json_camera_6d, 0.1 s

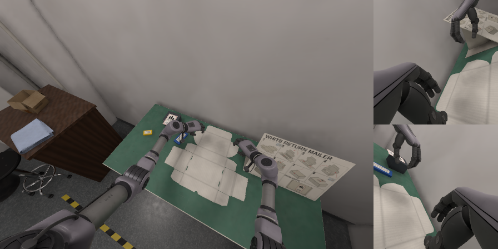R 322 152 791, -4 23 97, -33 -92 21, 36, tips 15 21 124, 23 72 126, 5 73 125, -13 73 122, -34 74 109. L 81 58 859, 31 38 87, -89 44 12, 36, tips 15 -21 124, 23 -72 126, 5 -73 125, -13 -73 122, -34 -73 109. Base. Camera 1723, 0 -58 -81
{"right": {"position": [0.322, 0.152, 0.791], "rotation": [-0.942, 0.315, -0.115, -0.333, -0.920, 0.208], "gripper": 0.036, "thumb": [0.015, 0.021, 0.124], "index": [0.023, 0.072, 0.126], "middle": [0.005, 0.073, 0.125], "ring": [-0.013, 0.073, 0.122], "little": [-0.034, 0.074, 0.109]}, "left": {"position": [0.081, 0.058, 0.859], "rotation": [0.339, 0.812, -0.475, -0.889, 0.442, 0.122], "gripper": 0.036, "thumb": [0.015, -0.021, 0.124], "index": [0.023, -0.072, 0.126], "middle": [0.005, -0.073, 0.125], "ring": [-0.013, -0.073, 0.122], "little": [-0.034, -0.073, 0.109]}, "base": [0.000, 0.000, 0.000]}

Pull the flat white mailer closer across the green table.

{"right": {"position": [0.322, 0.164, 0.809], "rotation": [-0.942, 0.316, -0.115, -0.333, -0.920, 0.208], "gripper": 0.037, "thumb": [0.014, 0.021, 0.124], "index": [0.023, 0.072, 0.126], "middle": [0.005, 0.073, 0.125], "ring": [-0.013, 0.073, 0.122], "little": [-0.034, 0.074, 0.109]}, "left": {"position": [0.081, 0.070, 0.877], "rotation": [0.339, 0.812, -0.474, -0.889, 0.442, 0.122], "gripper": 0.037, "thumb": [0.014, -0.021, 0.124], "index": [0.023, -0.072, 0.126], "middle": [0.005, -0.073, 0.125], "ring": [-0.013, -0.073, 0.122], "little": [-0.034, -0.073, 0.109]}, "base": [0.000, 0.000, 0.000]}
